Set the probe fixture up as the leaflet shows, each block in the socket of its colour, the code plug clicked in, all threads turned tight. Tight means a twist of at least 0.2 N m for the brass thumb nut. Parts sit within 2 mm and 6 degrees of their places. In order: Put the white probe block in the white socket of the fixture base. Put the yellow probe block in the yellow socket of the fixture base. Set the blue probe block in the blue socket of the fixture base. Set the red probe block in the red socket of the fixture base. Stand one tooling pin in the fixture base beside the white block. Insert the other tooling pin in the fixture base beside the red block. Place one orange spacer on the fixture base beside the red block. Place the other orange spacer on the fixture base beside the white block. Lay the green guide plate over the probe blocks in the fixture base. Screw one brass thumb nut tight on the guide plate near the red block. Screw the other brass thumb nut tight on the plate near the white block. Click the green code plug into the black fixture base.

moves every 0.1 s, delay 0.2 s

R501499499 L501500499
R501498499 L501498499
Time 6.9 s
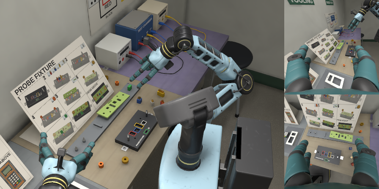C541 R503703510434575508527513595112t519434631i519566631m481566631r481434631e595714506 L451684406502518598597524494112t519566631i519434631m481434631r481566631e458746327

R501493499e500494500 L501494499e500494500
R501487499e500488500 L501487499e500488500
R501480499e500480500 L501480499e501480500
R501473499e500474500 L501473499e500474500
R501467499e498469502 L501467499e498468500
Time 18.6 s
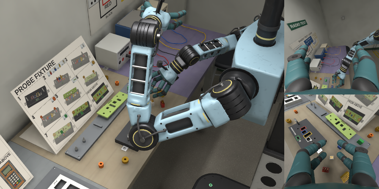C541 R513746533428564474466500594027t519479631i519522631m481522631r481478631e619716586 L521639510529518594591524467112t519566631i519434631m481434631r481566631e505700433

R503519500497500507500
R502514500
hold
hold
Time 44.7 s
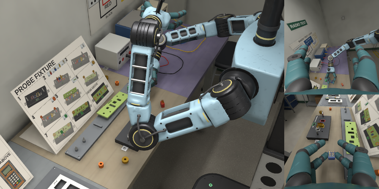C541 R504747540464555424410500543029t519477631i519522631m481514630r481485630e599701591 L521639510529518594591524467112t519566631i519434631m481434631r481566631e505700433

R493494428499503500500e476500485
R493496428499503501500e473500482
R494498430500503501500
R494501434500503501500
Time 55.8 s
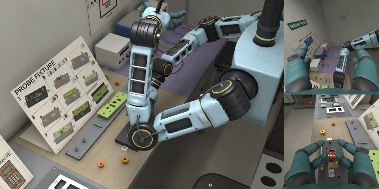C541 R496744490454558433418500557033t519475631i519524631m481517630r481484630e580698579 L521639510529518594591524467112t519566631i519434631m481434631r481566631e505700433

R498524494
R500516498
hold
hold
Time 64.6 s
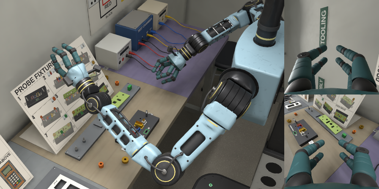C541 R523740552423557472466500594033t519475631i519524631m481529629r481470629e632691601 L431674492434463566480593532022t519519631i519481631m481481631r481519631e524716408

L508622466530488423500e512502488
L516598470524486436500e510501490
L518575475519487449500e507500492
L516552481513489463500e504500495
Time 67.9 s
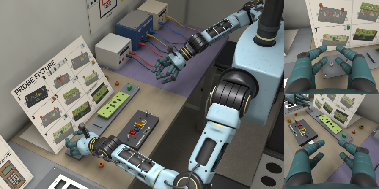C541 R523741552423557472466500594033t519475631i519524631m481529629r481470629e631691601 L439752469432547556564500577022t519519631i519481631m481481631r481519631e539718394

L501513500
L501508500
hold
hold
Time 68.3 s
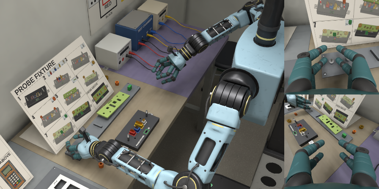C541 R523741552423557472466500594033t519475631i519524631m481529629r481470629e631691601 L439757469432547556564500577022t519519631i519481631m481481631r481519631e539719396

hold
hold
Lt500495500i500506500m500506500r500494500
hold
Lt500495500i500506500m500506500r500494500
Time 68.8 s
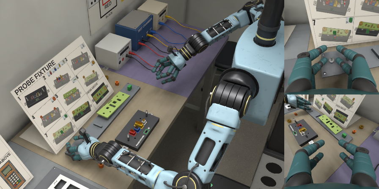C541 R523741552423557472466500594033t519475631i519524631m481529629r481470629e631691601 L439759469432547556564500577021t519519631i519481631m481481631r481519631e539719396

Lt500495500i500506500m500506500r500494500
Lt500495500i500506500m500506500r500494500
Lt500495500i500506500m500501500r500499500
Lt500494500i500506500m500500499r500500499
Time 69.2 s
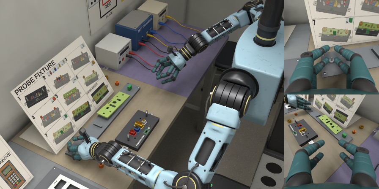C541 R523741552423557472466500594033t519475631i519524631m481529629r481470629e631691601 L439758469432547556564500577008t519512631i519488631m481487632r481513632e539719396

Lt500495500i500505500
L501495500t500494497i500510495m500514494r500486494
L501487500t500486491i500523485m500529485r500471485
L507478501t500491494i500516490m500521491r500479491
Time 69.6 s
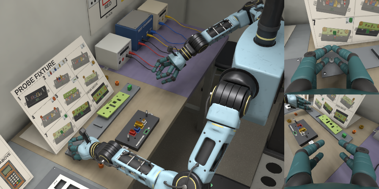C541 R523741552423558472466500594033t519475631i519524631m481529629r481470629e631691601 L439758469432547556564500577000t519506631i519494632m481487631r481513631e539719396

L517472503500501500500t500498499i500505497m500510497r500490497
L532472507500502500500t500501500i500501499m500507498r500493498e519500488
L548477512i500501499e530504489
L561484515500503500500r500492497e540508491
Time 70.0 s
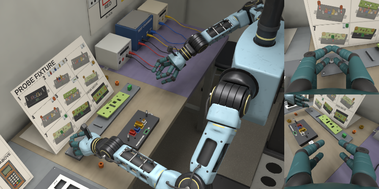C541 R523741552423557472466500594033t519475631i519524631m481529629r481470629e631691601 L441752469432547556564500577000t519507630i519495630m481488632r481512632e540719394

L569490517500503500500e548510494
L572494517500504500500e553509497
L574496518501504500500e556506499
L572498517501504500500e556503501
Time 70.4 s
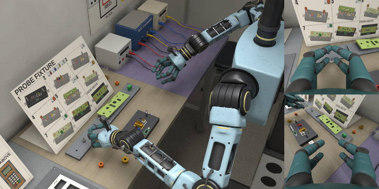C541 R523741552423557472466500594033t519475631i519524631m481529629r481470629e631691601 L461747474434547558566500575000t519508630i519494630m481488632r481512632e552721391

L568499516e555501503
L560503514i500503499
L551509513500502500500t500498499
L538514509
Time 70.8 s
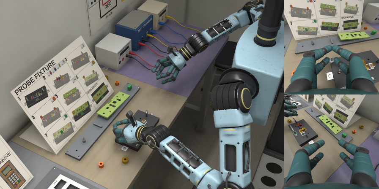C541 R523741552423557472466500594033t519475631i519524631m481529629r481470629e631691601 L486747479436547561569500573000t519508630i519494630m481488632r481512632e575722391

L523518506
L513519502t500498500
L509519499500501497500
Lm500517495
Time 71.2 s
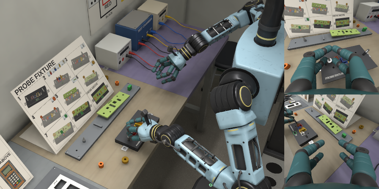C541 R523740552423557472466500594033t519475631i519524631m481529629r481470629e631691601 L494748482435545562570502571000t519507630i519494630m481480634r481507630e582722393

Lr500499500
hold
hold
hold
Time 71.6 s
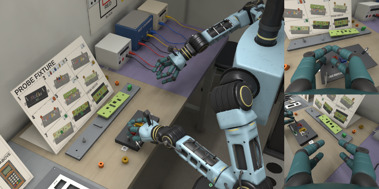C541 R523741552423557472466500594033t519475631i519524631m481529629r481470629e631691601 L494749482435543563571505570000t519507631i519494630m481478634r481505629e583722393

hold
L505509497
L505501497
L505492497
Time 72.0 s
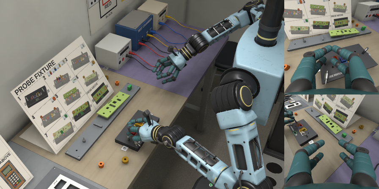C541 R523741552423557472466500594033t519475631i519524631m481529629r481470629e631691601 L494749482435543563571505570000t519507631i519494630m481478634r481505629e583722393

L506486496
L508488490503500498500
L509496483504502501500i500504499
L507508478505505503500t500498499r500499500
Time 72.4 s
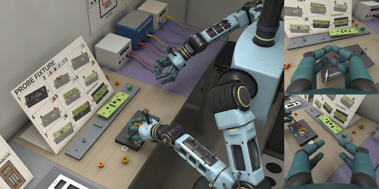C541 R523741552423558472466500594033t519475631i519524631m481529629r481470629e631691601 L496746481437546563571501571000t519507631i519494630m481491631r481505629e583720391

L505516477505506504500
L504518482504505503500
L503518488503504502500
L503513494
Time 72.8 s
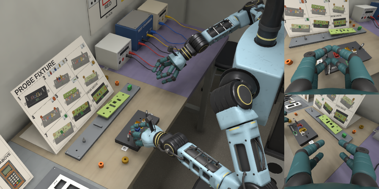C541 R523740552423557472466500594033t519475631i519524631m481529629r481470629e631691601 L497748475439541568574500567000t519507630i519494631m481493631r481506630e583714384

hold
L501503499500500501500
hold
hold
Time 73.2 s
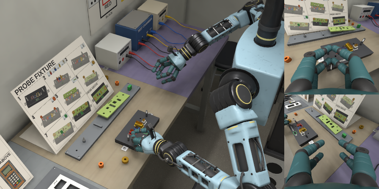C541 R523740552423557472466500594033t519475631i519524631m481529629r481470629e631691601 L498752473440539570576500565000t519507630i519494631m481493631r481506630e580710380

hold
Lt500516500i500493499m500491500r500509500
Lt500519502i500491501
Lt500531505i500483504m500491500r500509500
